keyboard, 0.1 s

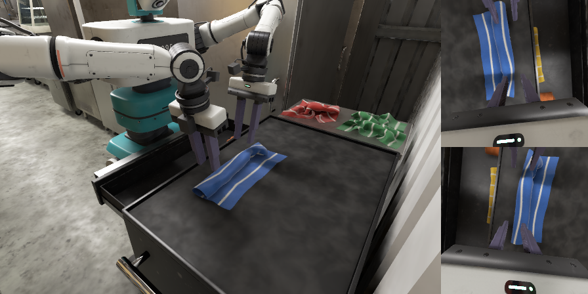R -31 360 507, 13 98 15, 78 -1 -62, 36. L 71 360 638, -11 98 -17, -79 2 61, 36. Base. Camera 1382, 0 53 85, 100 0 0

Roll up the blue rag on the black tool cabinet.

R> z3 L> z3
